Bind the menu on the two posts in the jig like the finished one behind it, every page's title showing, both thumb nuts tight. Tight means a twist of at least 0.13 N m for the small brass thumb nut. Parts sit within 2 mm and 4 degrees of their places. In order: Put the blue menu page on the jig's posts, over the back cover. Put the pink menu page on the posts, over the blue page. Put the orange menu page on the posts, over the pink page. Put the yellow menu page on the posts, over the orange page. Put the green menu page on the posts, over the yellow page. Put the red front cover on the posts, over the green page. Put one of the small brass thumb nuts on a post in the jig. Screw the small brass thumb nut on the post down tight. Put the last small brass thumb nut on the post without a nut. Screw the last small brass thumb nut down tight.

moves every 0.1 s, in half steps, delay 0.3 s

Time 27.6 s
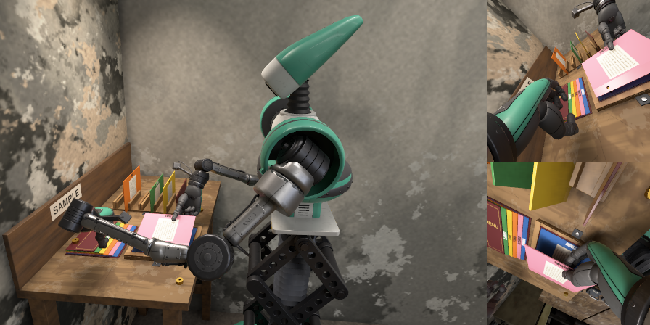C520 R448642487467524409497596526000t515541625i523554625m508553626r490543556l478541551e541630553 L407636447496597526512526404017t517475606i517430608m506457575r490460566l479461560e488607393

R500504500
hold
hold
R501500502t500515494i499494498m498492496
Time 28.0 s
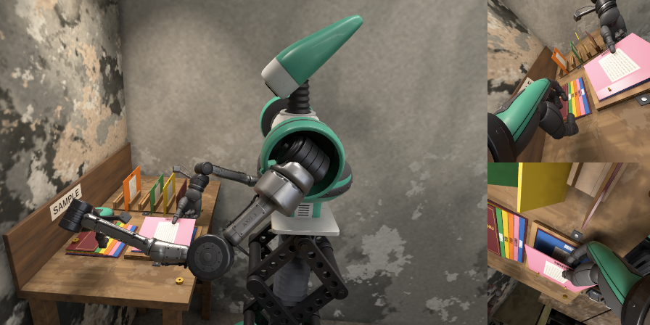C520 R448644487467524409497596526000t515541625i523554625m508553626r490543556l478541551e542630553 L407636447496597526512526404017t517475606i517430608m506457575r490460566l479461560e488607393

R500500506t500505498i500498499m499497498
R502498514504500499500t500499500i500501500m500501500
R502498520506500500500t500499500
R502498527509500501500t500499500i500502500m501502500
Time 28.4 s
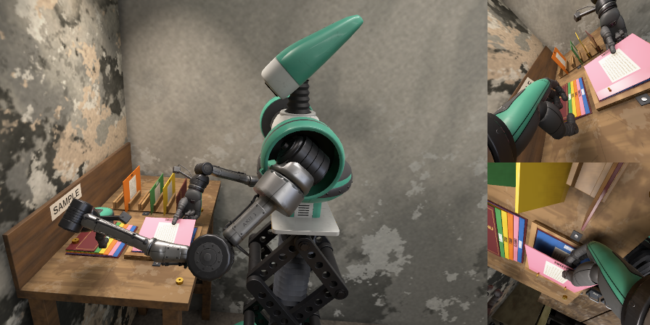C520 R448645487467524409497596526000t515540625i524554625m507553626r490543556l478541551e542630554 L407636446496597526512526404017t517475606i517430608m506457575r490460566l479461560e488607393

R503498528513500500500t500498500i500502500m501502500
R504496526515498499500t500494500i500506500m500506500r500499501l500499501
R505488522513498502500t500490499i500511500m499510499r500498504l501498503
R506472517517494507500i500508500r500499503l501498505
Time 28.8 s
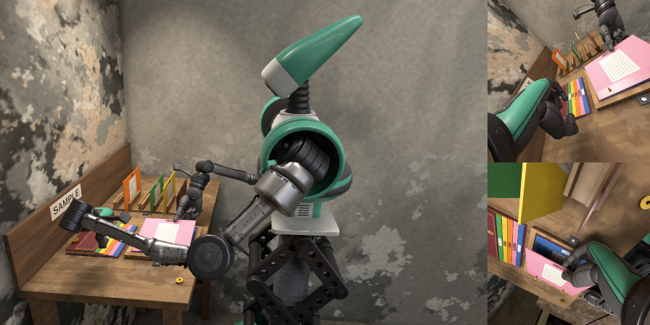C520 R449645492467530410497594533003t515538625i524557625m508556626r490543556l478541551e542629556 L407636447496597526512526404017t517475606i517430608m506457575r490460566l479461560e488607393

R504454513520490510500t500495500r500499506
R499440509524486515500i500499500m499501500r500499505
R493436511525482519500i500499500r500499505l500500502
R484438516523478520500r500500502e447480530
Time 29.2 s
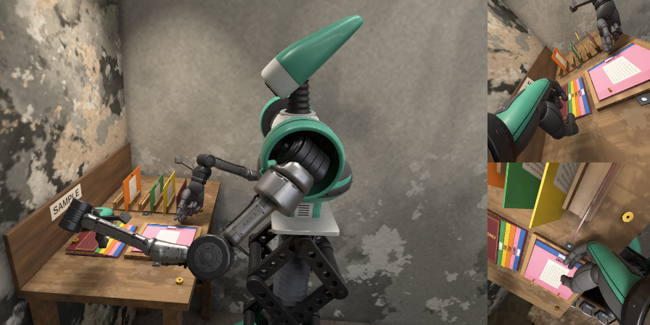C520 R450639496470540414492589545022t515529624i524566625m507565625r490541561l479539555e539627560 L407636447496597526512526404017t517475606i517430608m506457575r490460566l479461560e488607393

R477444520523476520500r500500502l500500502e445476531
R469452527523474518500e450474527
R464458531521474518500l500500502e456472525
R459466535521474518500
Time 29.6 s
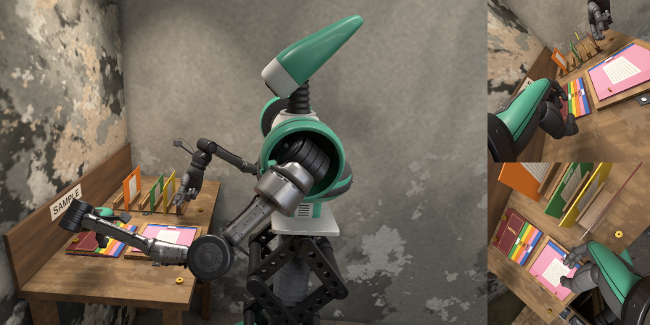C520 R447627500476552418472577557022t515528625i524565625m506565625r490540565l479539558e528623566 L407637447497597526512526404017t517475606i517430608m506457575r490460566l479461560e488607393

R455472536521474518500
R448474540521474518500
R445478543519472519500
R444484546519472519500
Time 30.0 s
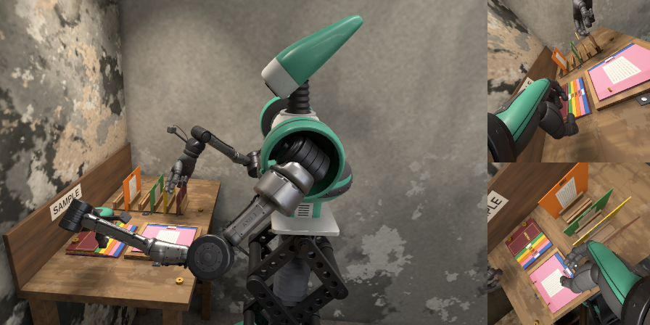C520 R439619507484563424451562561022t515528625i524565625m506565625r490540566l478539559e519617572 L407636447496597526512526404017t517475606i517430608m506457575r490460566l479461560e488607393

R444486546521474518500
R442488547521474518500
R440492547519474519500
R440494547519474519500
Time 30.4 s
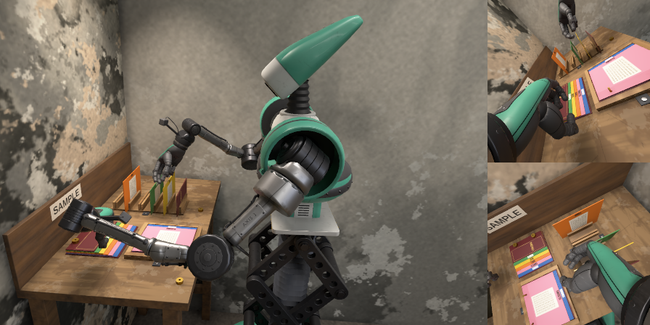C520 R427616518490572431431545557022t515528625i524565625m506565625r490540566l478539560e513611576 L407636447496597526512526404017t517475606i517430608m506457575r490460566l479461560e488607393

R442496547521474518500
R444498546521474518500
R445498543521474518500
R448498540521474520500
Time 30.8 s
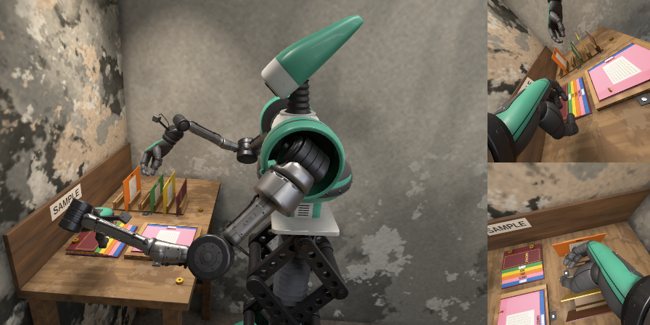C520 R414615528494581441415527546022t515528625i524565625m506565625r490540566l478539560e509605579 L407636447496597526512526404017t517475606i517430608m506457575r490460566l479461560e488607393

R453500537521474520500
R458502533520474521500
R463502529519474519500
R471500522521474518500
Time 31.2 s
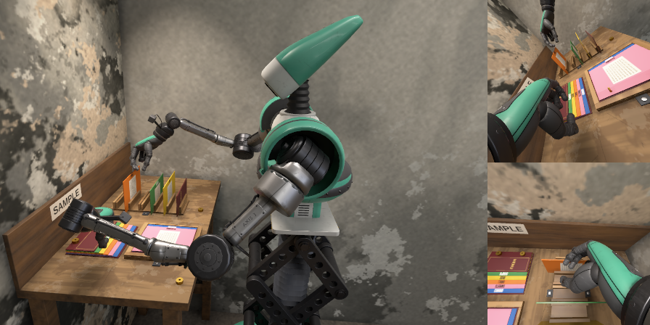C520 R402615538493588453405508530022t515528625i524565625m506565625r490540566l478539560e505601580 L407636447496597526512526404017t517475606i517430608m506457575r490460566l479461560e488607393

R478500516521476518500
R487500511516480516500
R495500504512486511500
R500500500506492506500
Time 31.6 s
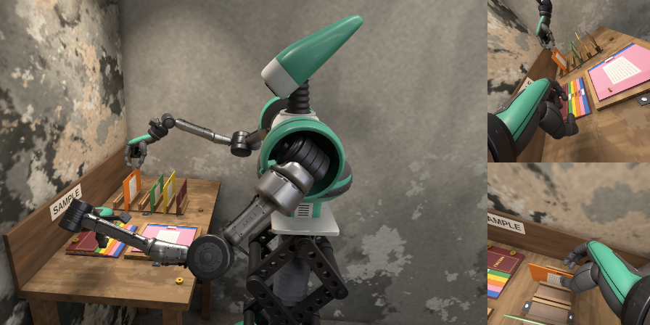C520 R395615543488593465401492511022t515528625i524565625m506565625r490540566l478539560e503599580 L407636447496597526512526404017t517475606i517430608m506457575r490460566l479461560e488607393

hold
hold
hold
hold
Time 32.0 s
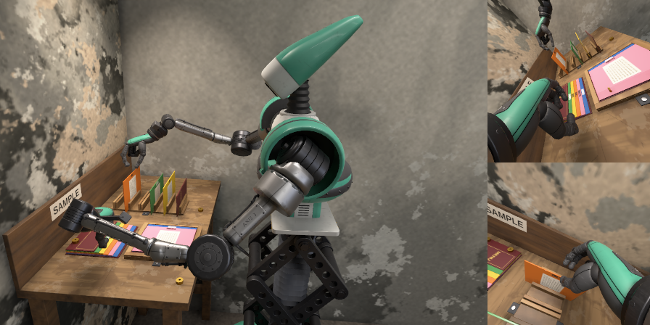C520 R395615544486594470401486503022t515528625i524565625m506565625r490540566l478539560e504599581 L407636447496597526512526404017t517475606i517430608m506457575r490460566l479461560e488607393

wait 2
R502506499t500506500i500496500m500495500
R502516499
R504528499t500506500i500496500m500495500
R504538499t500505500i500496500m500495500
R502542499t500505500i500496500m500495500
R500540500t500505500i500496500m500495500
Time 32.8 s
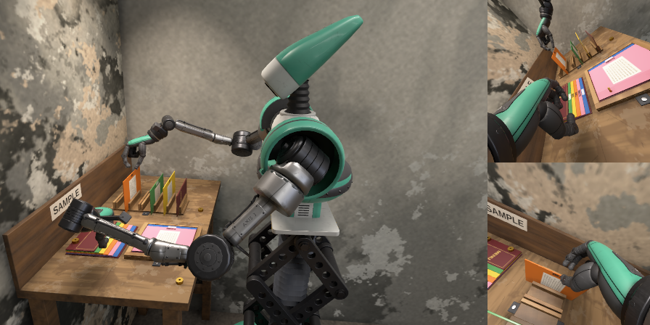C520 R395618544486594469401486503013t515533625i524562625m506561625r490540566l478539560e505600581 L407636447496597526512526404017t517475606i517430608m506457575r490460566l479461560e488607393

R502532499t500506500i500496500m500495500
R502520499i500496500m500495500
R500510500t500501499i500495500m500500499
Rt500507497i499498499m500496498
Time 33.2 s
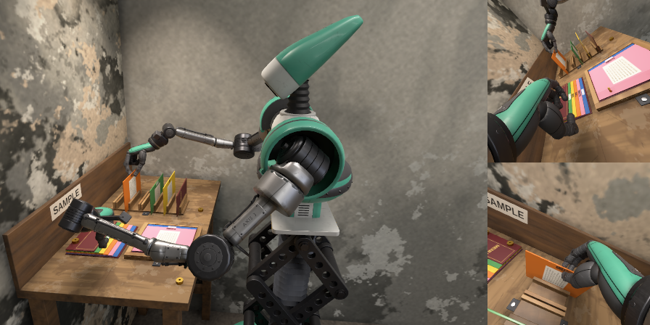C520 R395627544486594469401486503002t515539625i524557625m506555625r490540566l478539560e507603580 L407636447496597526512526404017t517475606i517430608m506457575r490460566l479461560e488607393

Rt502520492i498493497m499491495r500500498l501500498
Rt504531485i497487494m499485492r500500497
Rt504534482i497485493m499484491l501500497
Rt504532483m501484491r500500497
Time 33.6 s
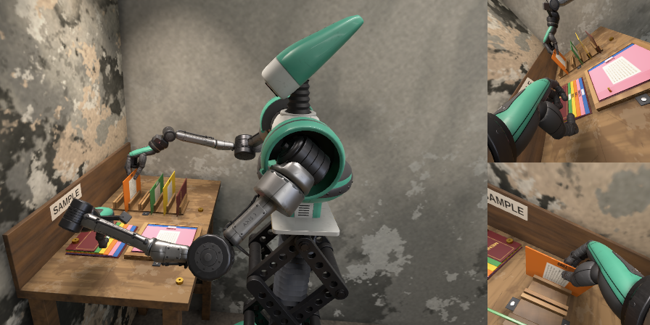C520 R395628544485594470401486503000t515540624i524555625m506554625r490540566l478539559e507603580 L407636446496597526512526404017t517475606i517430608m506457575r490460566l479461560e488607393

Rr500500497l501500497
Rr500500497
R500500500t503531484r500500497l500500498
R501488497r500500497l500500498
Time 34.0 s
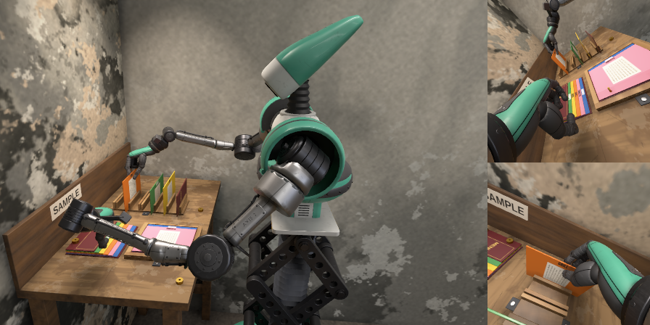C520 R395628544485594470401486503000t515542624i525554625m504553625r490540562l479539556e507603580 L407636446496597526512526404017t517475606i517430608m506457575r490460566l479461560e488607393

R501472496t503530485m500485492
R500450494497504497500
R501434491493508492500t503529486r499501499l500501499
R502428487489516487500i496487494e472476499
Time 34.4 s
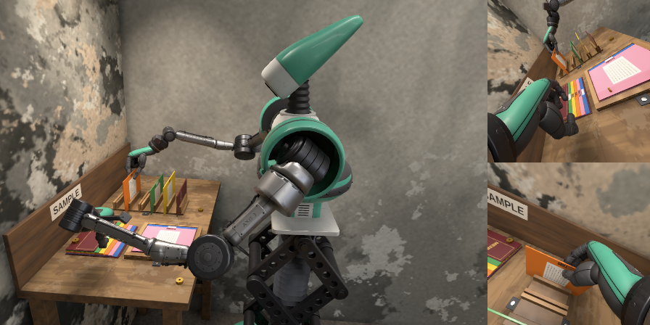C520 R395627543486594470401486503000t516542624i525554625m505553625r491540558l479539553e506602580 L407636447497597526512526404017t517475606i517430608m506457575r490460566l479461560e488607393

R504430480484520482500l500501499e468476494
R506436473481524481500m503486492r500501499l500501499
R508442468480524479500t503529486i496486494
R512450465482524478500
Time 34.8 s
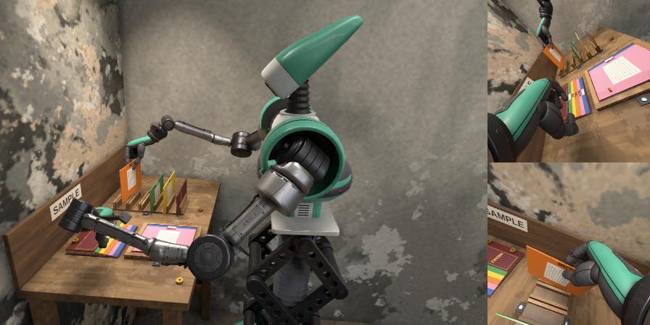C520 R396613541489593465401494513000t515542624i525554625m502552625r490541557l479540552e501598579 L407636447496597526512526404017t517475606i517430608m506457575r490460566l479461560e488607393

R517458461480524479500m499487493r500502499l500501499
R521468455480524479500
R526476451480524479500
R532486450480524479500t501529486m497488494
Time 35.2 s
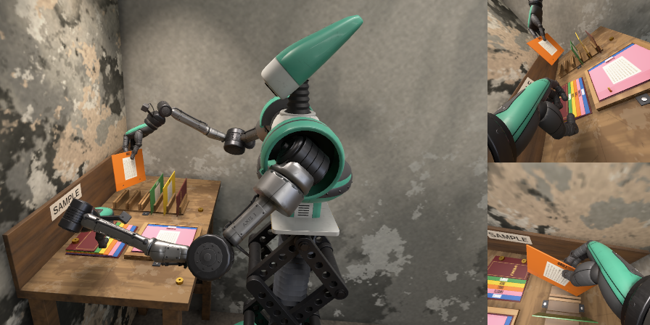C520 R398601533496588453405512530000t516542624i524554625m507553625r490541557l478541551e494595575 L407636447496597526512526404017t517475606i517430608m506457575r490460566l479461560e488607393

R536494450479524480500
R540504449479524480500
R544512448479526482500
R548518448479526482500
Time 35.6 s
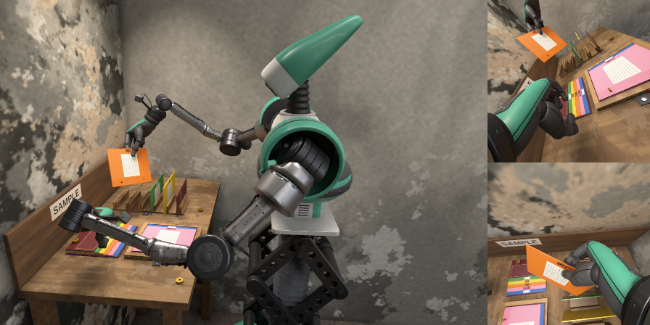C520 R404597522498580440416531544000t516542624i524554625m509553625r490543556l478542550e492597571 L407636447497597526512526404017t517475606i517430608m506457575r490460566l479461560e488607393

R551522450479524480500
R553528451479524480500
R555536450479524480500
R556542452479524480500
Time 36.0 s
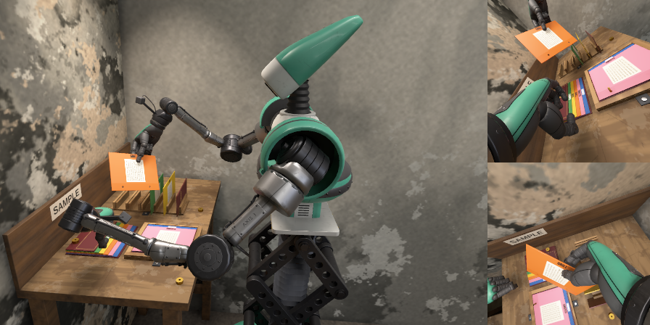C520 R414599510496570429431550552000t516542624i524554625m509553625r490543556l478542550e494604566 L407636447497597526512526404017t517475606i517430608m506457575r490460566l479461560e488607393

R557544456479524482500
R558546458479524482500i496487494m496487493e548542486
R556550460479524482500
R555554463479524480500
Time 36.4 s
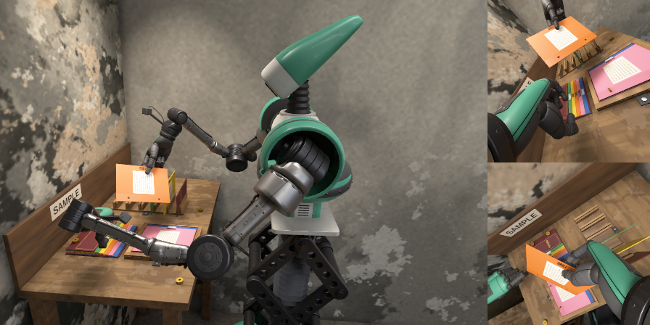C520 R425607500491558419449567554000t516542624i524554625m509553625r490543556l478542550e502614562 L407636447497597526512526404017t517475606i517430608m506457575r490460566l479461560e488607393

R554556465479524480500
R549558469479524482500
R546560472479524482500
R539562477479524482500
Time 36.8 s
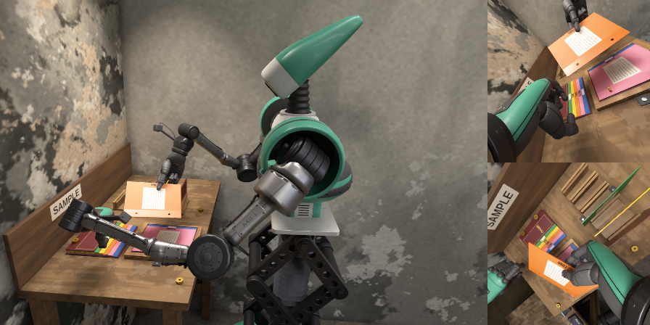C520 R437618491482547413470581550000t516542624i522555625m508552625r490543556l478542550e515623558 L407636447497597526512526404017t517475606i517430608m506457575r490460566l479461560e488607393

R532558481481524481500
R522548489484520484500
R515534493488514489500
R508520497
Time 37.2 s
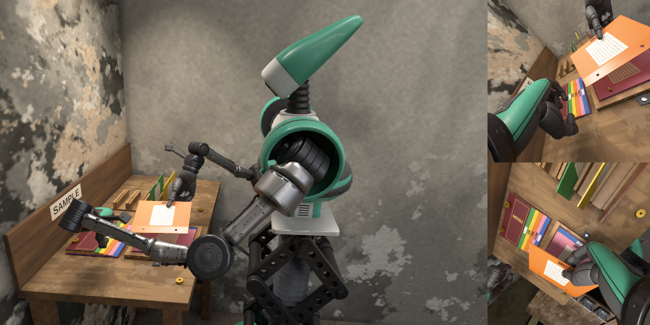C520 R446631485472536411490591540000t516542624i522555625m508552625r490543556l478542550e530629554 L407636447497597526512526404017t517475606i517430608m506457575r490460566l479461560e488607393

R502506499497502499500t500528486m497487492
hold
hold
hold
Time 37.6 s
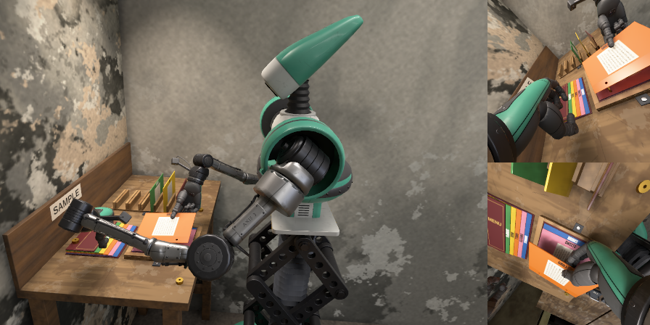C520 R448637484466532411500594534000t516542624i522555625m508552625r490543556l478542550e535630552 L407636447496597526512526404017t517475606i517430608m506457575r490460566l479461560e488607393

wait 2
R500500500501500502500
R500502500503500503500
R499504498504498507500
R499504498506498511500
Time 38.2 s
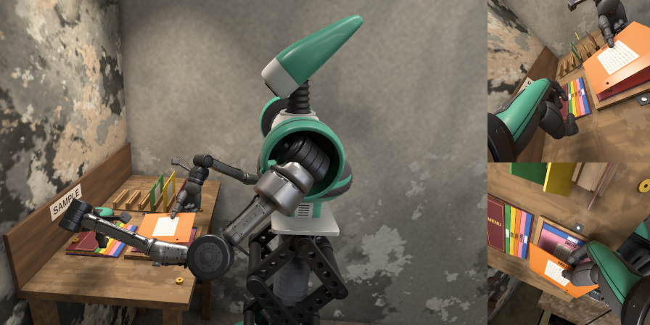C520 R448637484466531411499594534000t516542624i522555625m508552625r490543556l478542550e535630552 L407636447496597526512526404017t517475606i517430608m506457575r490460566l479461560e488607393

R500506500506498511500
R500506500503498509500t499528487
R499508498503498509500
R499508498
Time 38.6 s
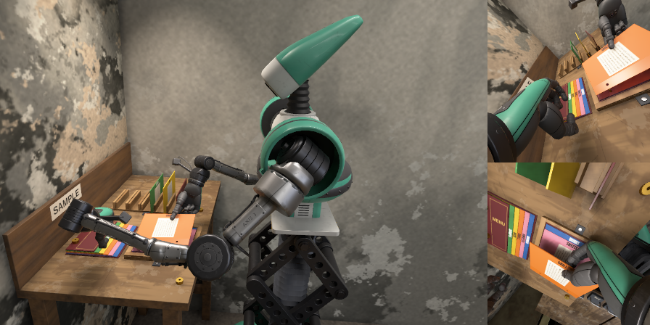C520 R448638483465533412493593537000t516542624i522555625m508552625r490543556l478542550e536630553 L407636447496597526512526404017t517475606i517430608m506457575r490460566l479461560e488607393

R500510500503500503500
R500512500
R500514500500500500500
R500516500
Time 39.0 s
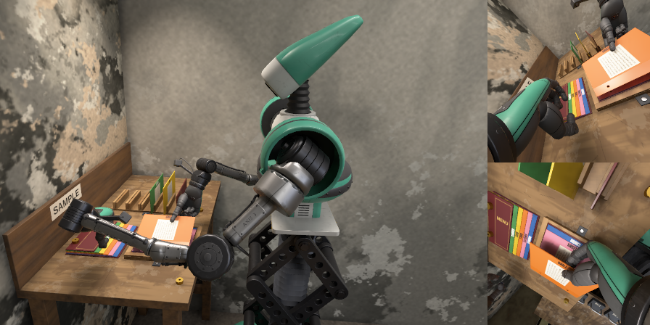C520 R447640483464533413488591539000t516542625i522555625m508552625r490543556l478542550e538630554 L407636447496597526512526404017t517475606i517430608m506457575r490460566l479461560e488607393

R501514502e503498508
R501510502
R500504500
hold
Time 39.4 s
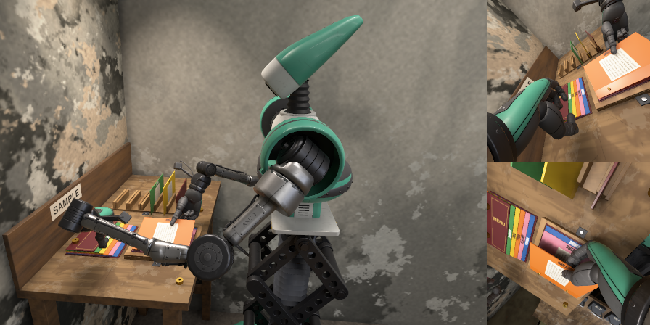C520 R447643483464533413488591539000t516542625i522555625m508552625r490543556l478542550e539629554 L407636447496597526512526404017t517475606i517430608m506457575r490460566l479461560e488607393

Rt498528486i499487494
hold
Rt498522491i499490496m498490495
R501498504t499508498i498497499m499496499
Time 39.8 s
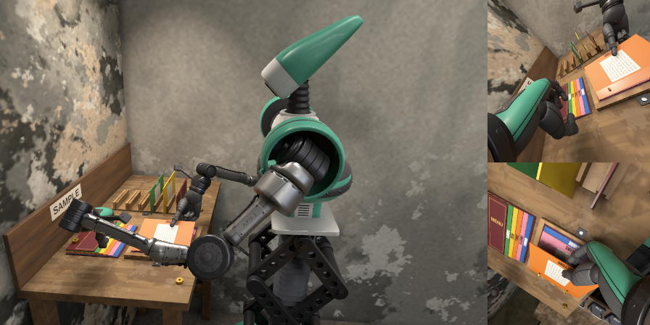C520 R447644483464533413488591539000t516542625i523555625m508552625r490543556l478542550e539629555 L407636447496597526512526404017t517475606i517430608m506457575r490460566l479461560e488607393

R500498506t500499500i498500500m500501500
R502500512504500501500i499501500
R502498518506500500500t500499499i499502500m500502499
R503498522510500499500t500499499i499502499m500502499
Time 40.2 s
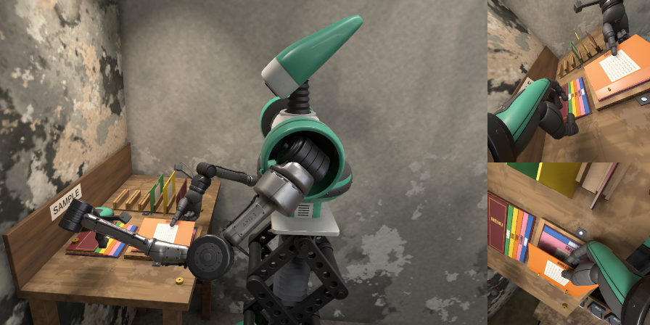C520 R447644483464533413488591539000t516540625i523556625m508553626r490543556l478542550e539629555 L407636446496597526512526404017t517475606i517430608m506457575r490460566l479461560e488607393

R504498524513500500500t500494500i500506500m500506500r500499501l500499501
R504496524513500500500t499489500i501511500m500511500r500499502l501497503
R501490523513498500500i501511500m500509500r500498506l500499504
R494470519514492504500i501505500r500499504l500499503
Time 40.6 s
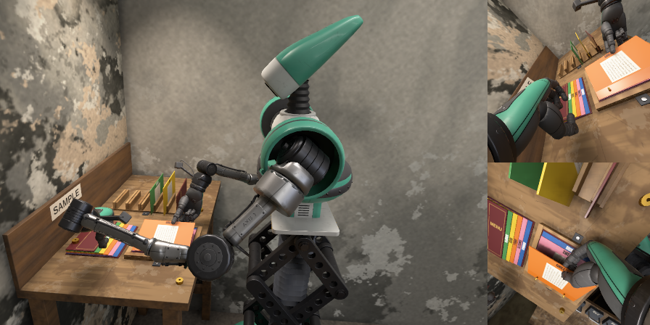C520 R448644488464539415488588546005t516537624i522559625m508557625r490543556l478542551e539628557 L407636447496597526512526404017t517475606i517430608m506457575r490460566l479461560e488607393

R484446516515488508500i500499500m498501500l501499505
R475422514516484511500i500497500r500498503l501499504
R470408512517480513500r500498503l501500504e424478512
R470402510517478513500r500499503l500500502e417472510
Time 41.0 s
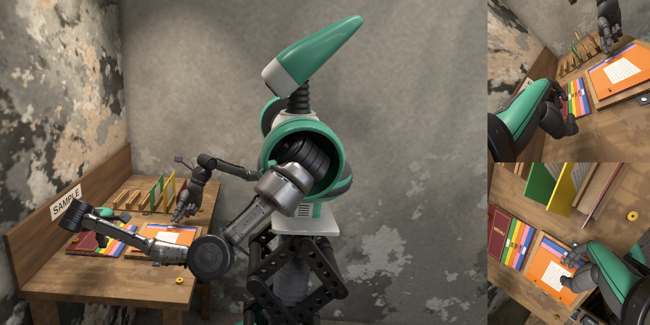C520 R447638493467547418483583554023t515528624i523568625m508566625r490541561l478539556e534627560 L407636447496597526512526404017t517475606i517430608m506457575r490460566l479461560e488607393

R472404509515478514500e418470506
R475422508512482511500r500501501
R483444506509488508500r500501501
R491470503506492504500
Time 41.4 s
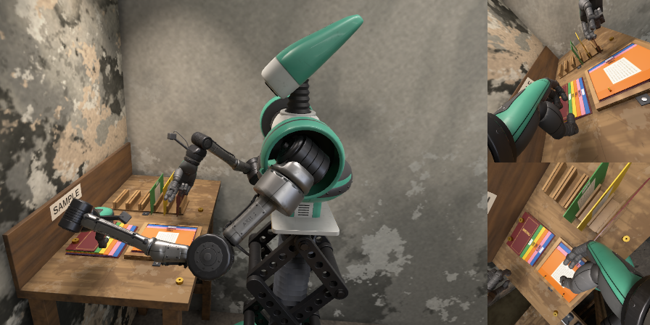C520 R441618495475554420467573560022t515528624i523566625m506566625r490539565l479539559e517622562 L407636447496597526512526404017t517475606i517430608m506457575r490460566l479461560e488607393

R497490499
hold
hold
hold
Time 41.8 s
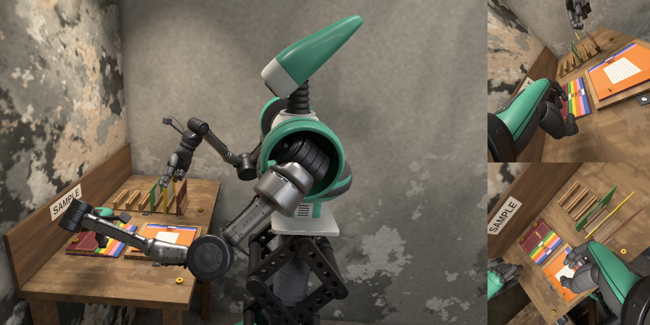C520 R439610496478557421460569561022t515528624i523566625m506566625r490540565l479539559e510619562 L407636447496597526512526404017t517475606i517430608m506457575r490460566l479461560e488607393

R499500503501500502500
R498502507501494504500
R496504514504486507500e513502508
R494506521506480513500e520504510
R493508530509474516500e526504515
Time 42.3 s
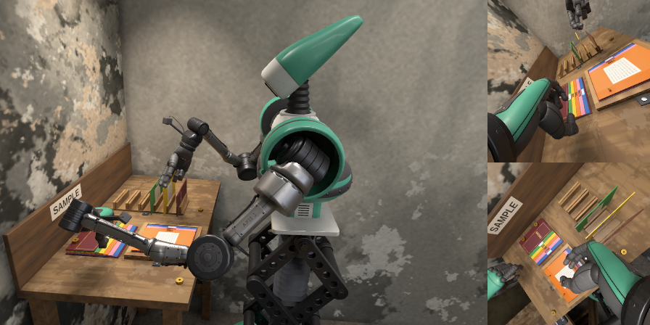C520 R439611496479557421458568560022t515528624i523566625m506566625r490540565l479539559e510619563 L407636446496597526512526404017t517475606i517430608m506457575r490460566l479461560e488607393

R491510537513468519500e530502520
R490512545516464524500e533500523
R490514552521462527500e536500526
R490514558525460530500e538498525
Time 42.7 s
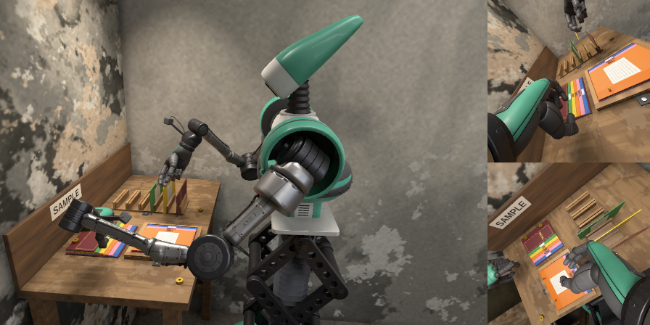C520 R437612502487561422440558555022t515528624i523566625m506566625r490540565l479539559e515619566 L407636447496597526512526404017t517475606i517430608m506457575r490460566l479461560e488607393

R490514564530460532500e540496525
R493512568532460534500e540496527
R493510570534462533500e540494525
R493508568536464532500e537492524
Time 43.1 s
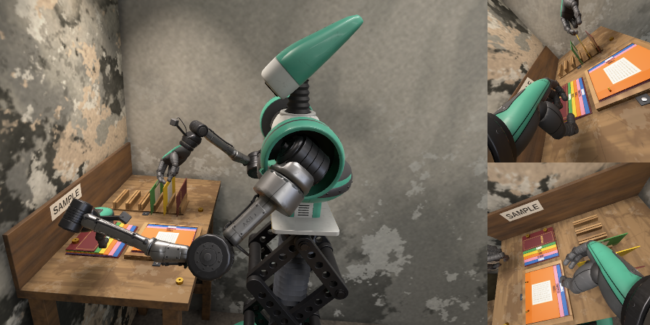C520 R435616515495573432415533542022t515528624i523566625m506566625r490540565l479539559e523619571 L407636447496597526512526404017t517475606i517430608m506457575r490460566l479461560e488607393

R494506565537466530500e534490520
R497506560533472525500e529490518
R496502552530476522500e525490517
R497500541525480517500e519492513
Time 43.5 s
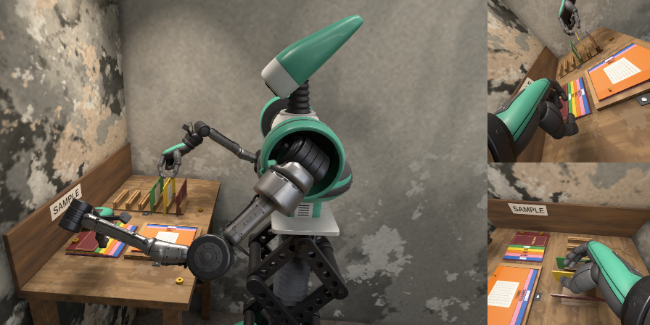C520 R434618531492587452402503521022t515528624i523566625m506566625r490540565l479539559e531617576 L407636447496597526512526404017t517475606i517430608m506457575r490460566l479461560e488607393

R497500530519486513500e513494508
R499500517511492509500e508496506
R501500508e503498501
hold
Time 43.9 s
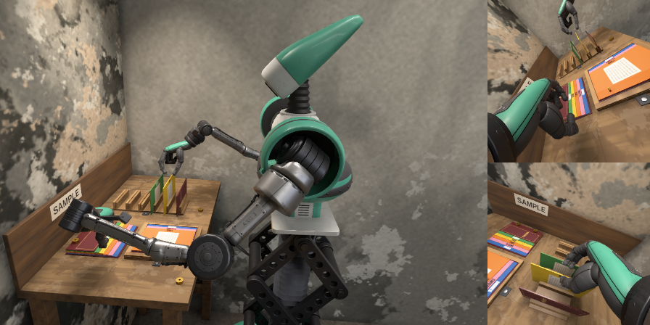C520 R433619541487594467401488505022t515528624i523566625m506566625r490540565l479539559e536615579 L407636447496597526512526404017t517475606i517430608m506457575r490460566l479461560e488607393

R500500500
hold
Rt500502500m500499500
R500508500t500505500i500496500m500496500
R500522500502500499500t500505500
R500538500t500505500i500496500m500496500
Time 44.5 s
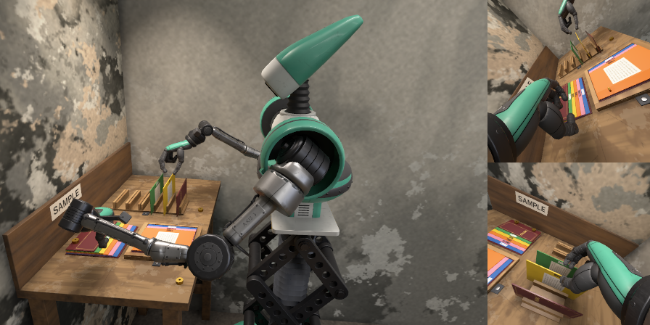C520 R433619542485594469401486503022t515528624i523566625m506565625r490540565l479539559e537615579 L407636447496597526512526404017t517475606i517430608m506457575r490460566l479461560e488607393

R500548500t500505500i500496500m500496500
R500544500t500505500i500496500m500496500
R500534500t500505500i500496500m500496500
R500518500t500505500i500496500m500496500
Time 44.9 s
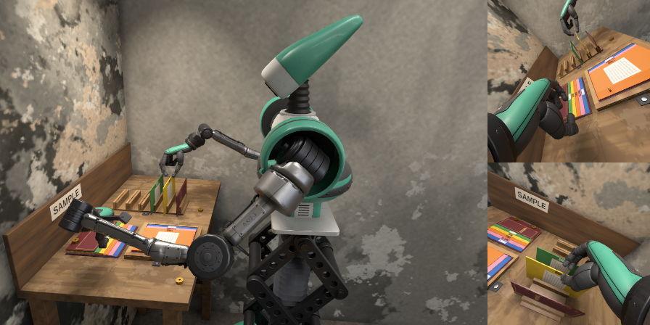C520 R433625542486594470401486503012t515534625i523561625m506561625r490540565l479539559e539616578 L407636447496597526512526404017t517475606i517430608m506457575r490460566l479461560e488607393

Rt500505500i500496500m500496500
R500500500i500495500m500495500
Rt500502499i500499500m500499500
Rt501512496i499495498m500496498l500500499
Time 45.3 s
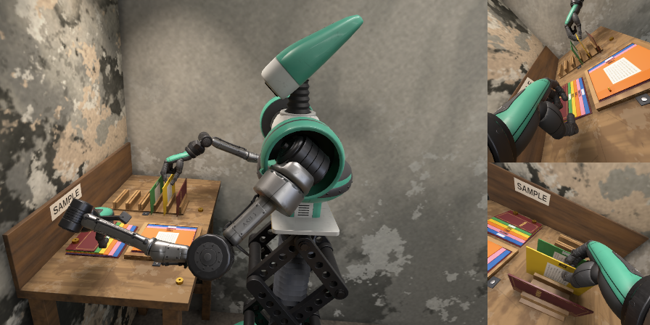C520 R433631542486594470401486503001t516540625i523556625m506556625r490540565l479539559e541617577 L407636447496597526512526404017t517475606i517430608m506457575r490460566l479461560e488607393

Rt502525489i498490495m499491494r500500497l501501498
Rt504534482i497484492m499485491l501500497
Rr500500497l501500497
Ri495484493r500500497
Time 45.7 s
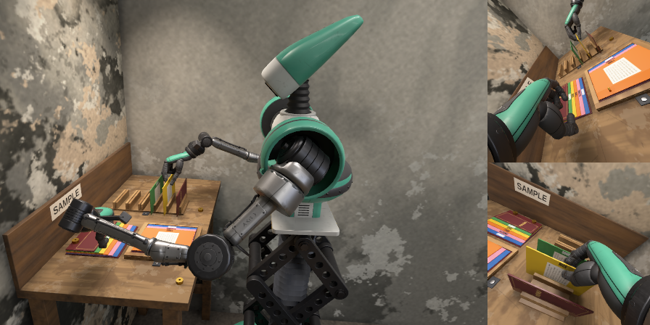C520 R433631542486594470401486503000t516542624i524555625m506554625r490540565l479539558e541617577 L407636447496597526512526404017t517475606i517430608m506457575r490460566l479461560e488607393

Rl500500498
Rr500500497l500500498
R498498501
Rm504485491r499501497l500501498
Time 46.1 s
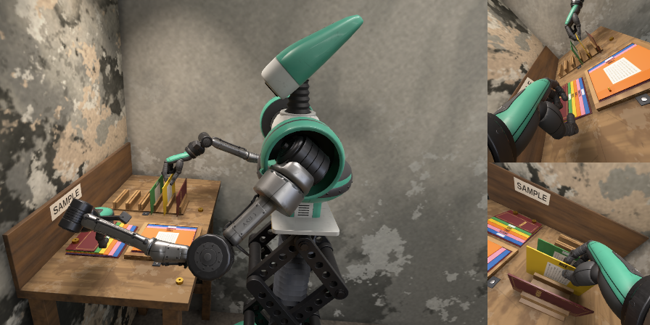C520 R433631542486594470401486503000t515543624i523555625m501553625r491540561l479539555e541617577 L407636447496597526512526404017t517475606i517430608m506457575r490460566l479461560e488607393

hold
hold
Rt503531483i498483492m500486492r500501499l500501499
R499492498t502530484i498484492
R499478498
